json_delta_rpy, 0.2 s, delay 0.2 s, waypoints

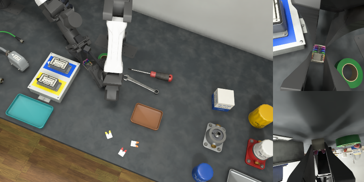R 205 202 23, 30 68 -67, -92 40 -1, 26. L 222 237 36, -30 -65 -70, -91 42 0, 29. Camera 770 551 998, -46 -7 -88, -35 93 11

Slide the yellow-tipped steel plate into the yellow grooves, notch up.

{"right": {"position": {"x": -0.3, "y": -0.9, "z": 1.0}, "grip": 0.22}, "left": {"position": {"x": 5.9, "y": 12.9, "z": 10.0}, "rotation": {"roll": -0.1, "pitch": 0.4, "yaw": 0.1}}}
